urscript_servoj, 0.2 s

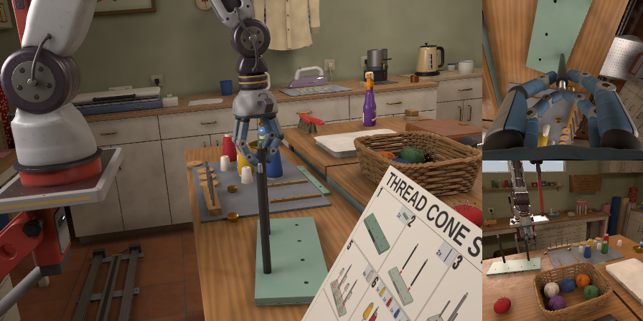R joints 1 25 129 0 26 167, 634 -8 197, 0 0 -100, -98 -21 0, 13, tips 17 -15 146, 18 14 147, -18 8 144, -18 -7 144. Torso joints 523. Base. Camera 487 -947 458, 11 96 -27, 99 -14 -8
servoj([0.0177, 0.4436, 2.2473, -0.0085, 0.4491, 2.9229])
rq_move(228)
set_thumb([0.017, -0.015, 0.146])
set_index([0.018, 0.014, 0.147])
set_middle([-0.018, 0.008, 0.144])
set_ring([-0.018, -0.007, 0.144])
set_torso([0.523])
set_base([0.000, 0.000, 0.0000])

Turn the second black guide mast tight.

servoj([0.0178, 0.4319, 2.2463, -0.0077, 0.4615, 2.9201])
rq_move(221)
set_thumb([0.017, -0.018, 0.146])
set_index([0.018, 0.016, 0.147])
set_middle([-0.018, 0.010, 0.144])
set_ring([-0.018, -0.010, 0.144])
set_base([0.000, 0.000, 0.0002])
